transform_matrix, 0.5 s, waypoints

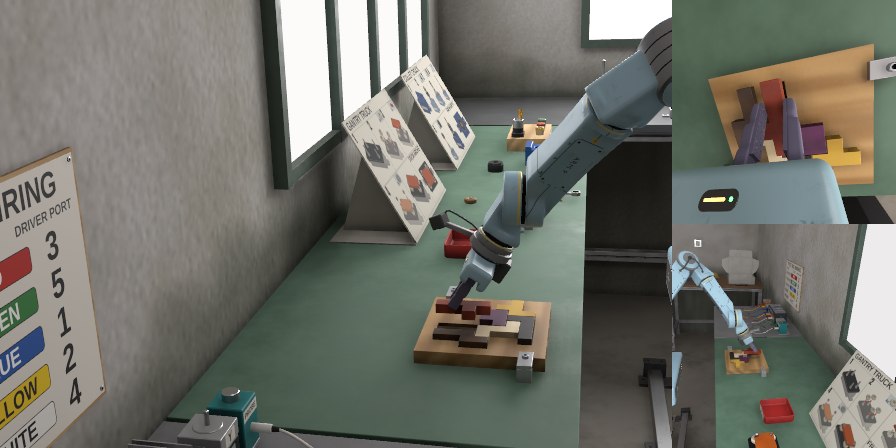R 528 196 72, 53 0 -85, 0 -100 0, 20. Base. Camera 344 1582 638, 25 -92 -30, -97 -25 -5
matrix: 0.847 0.000 0.532 0.528 0.000 -1.000 0.000 0.196 0.532 0.000 -0.847 0.072; gripper: 0.020
base: 0.000 0.000 0.000

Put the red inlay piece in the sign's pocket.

matrix: 0.847 -0.017 0.532 0.526 -0.014 -1.000 -0.009 0.194 0.532 0.000 -0.847 0.063; gripper: 0.000
